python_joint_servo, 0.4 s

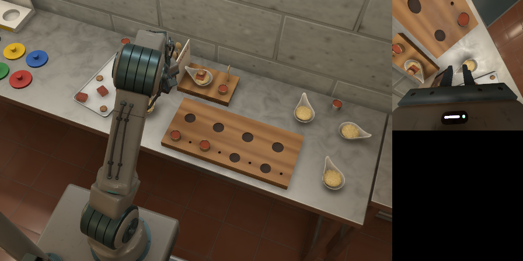R joints 9 31 22 106 -14 44 -33, 555 76 154, 3 2 -100, -81 59 -1, 24. Torso joints 554. Base. Camera -218 -333 1279, 50 19 -85, 33 -94 -1
arm.servo_j([0.152, 0.540, 0.381, 1.845, -0.251, 0.768, -0.581])
arm.gripper.move(0.024)
torso.move(0.554)
base.move(0.000, 0.000, 0.000)

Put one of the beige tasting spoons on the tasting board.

arm.servo_j([0.085, 0.795, 0.453, 1.424, -0.390, 1.003, -0.948])
